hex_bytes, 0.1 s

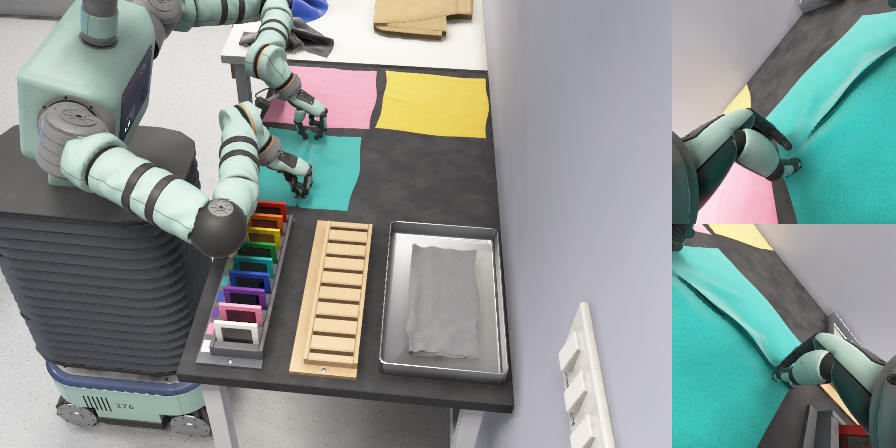R -83 960 1079, 0 100 0, 99 0 -10, 0, tips 13 40 104, 14 52 105, 6 38 53. L -56 961 1276, -1 100 0, -100 -1 10, 7, tips 13 -23 104, 14 -49 103, 6 -38 53. Base. Camera 973, 0 70 72, 100 0 0

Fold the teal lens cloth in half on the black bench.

800800800800800800FF1800800800800800800800800800800800800800800800FFF8007F47FF800800800800800800800800800
